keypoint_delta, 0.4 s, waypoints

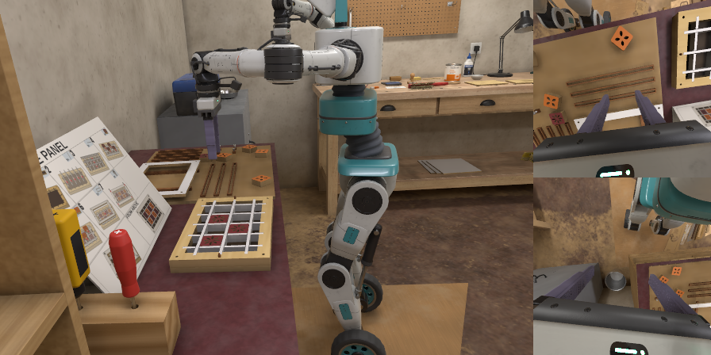R 62 169 1686, 0 100 0, -23 0 -97, 128. L -175 340 1152, 0 100 0, -3 0 -100, 60. Base. Camera 450, -2 35 94, 100 5 0

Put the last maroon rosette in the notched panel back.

R500500500500500500500500500 L459491643501501501500500501 B500500500
